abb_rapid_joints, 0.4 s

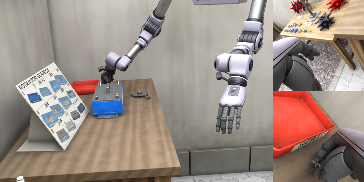R joints -18 35 72 3 -75 122, 198 -642 835, 0 0 -100, -48 -88 0, 7, tips 15 35 124, 21 55 125, 5 58 126, -12 43 56, -28 40 50. L joints 19 -3 70 -4 -53 1, 596 243 916, 0 0 -100, -100 0 0, 96, tips 15 12 123, 26 -105 124, 5 -106 125, -16 -106 122, -40 -102 103. Torso joints 635. Base. Camera 1624 567 1369, -79 -54 -29, -55 83 -5
T_ROB_R: MoveAbsJ [-17.6,35.0,72.5,3.3,-74.5,122.5], vmax, fine, tool0;
T_ROB_R: g_MoveTo 6.5;
T_ROB_R: Set_thumb [15.3,35.0,124.5];
T_ROB_R: Set_index [21.1,55.0,125.1];
T_ROB_R: Set_middle [5.0,58.0,125.5];
T_ROB_R: Set_ring [-11.8,42.9,56.0];
T_ROB_R: Set_little [-27.8,40.3,50.4];
T_ROB_L: MoveAbsJ [19.1,-3.3,70.5,-4.0,-52.6,1.3], vmax, fine, tool0;
T_ROB_L: g_MoveTo 96.0;
T_ROB_L: Set_thumb [15.0,12.0,123.1];
T_ROB_L: Set_index [25.9,-105.4,124.4];
T_ROB_L: Set_middle [5.0,-106.2,125.3];
T_ROB_L: Set_ring [-16.1,-106.3,121.7];
T_ROB_L: Set_little [-39.7,-102.0,103.2];
Set_torso [634.8];
Set_base [0.0,0.0,0.0];

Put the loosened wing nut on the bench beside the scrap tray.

T_ROB_R: MoveAbsJ [-17.5,35.0,72.5,3.3,-74.6,122.4], vmax, fine, tool0;
T_ROB_R: g_MoveTo 9.9;
T_ROB_R: Set_thumb [15.3,32.9,124.6];
T_ROB_R: Set_index [21.2,56.9,125.3];
T_ROB_R: Set_middle [5.0,60.4,125.8];
T_ROB_R: Set_ring [-11.7,43.0,56.0];
T_ROB_R: Set_little [-27.6,40.4,50.3];
T_ROB_L: MoveAbsJ [19.1,-3.3,70.5,-4.0,-52.7,1.3], vmax, fine, tool0;
